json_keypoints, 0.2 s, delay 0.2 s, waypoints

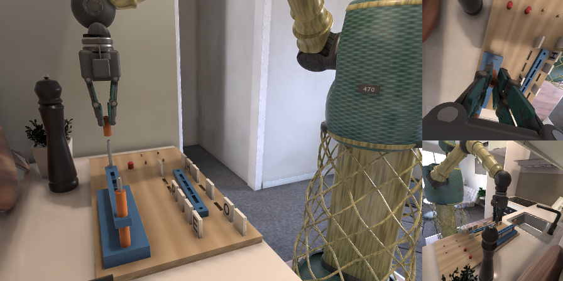R 869 -418 234, 0 0 -100, -88 47 0, 12. Base. Camera 1230 186 381, -74 -60 -30, -63 78 0
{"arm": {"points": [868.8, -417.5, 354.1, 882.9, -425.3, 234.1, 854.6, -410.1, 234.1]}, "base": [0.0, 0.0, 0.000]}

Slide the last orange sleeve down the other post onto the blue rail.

{"arm": {"points": [868.8, -416.8, 347.3, 878.1, -422.0, 227.4, 860.3, -412.4, 227.3]}, "base": [0.5, 0.0, 0.000]}
